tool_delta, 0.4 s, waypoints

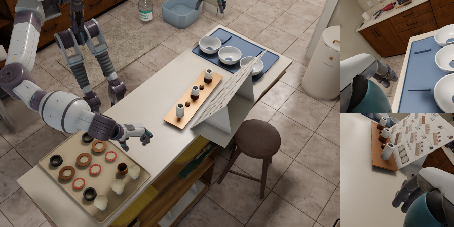R -150 1160 776, 1 100 1, 88 -1 47, 55, tips 21 20 153, 34 95 155, 9 96 155. L 223 1072 1639, 0 100 -1, -99 0 14, 119, tips 22 14 152, 34 -130 153, 9 -130 155. Camera 1267, 0 78 63, 100 0 0

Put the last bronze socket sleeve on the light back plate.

R464417507501500495501t500500500i500500500m500500500 L500500501500500500500t500500500i499501500m500500500
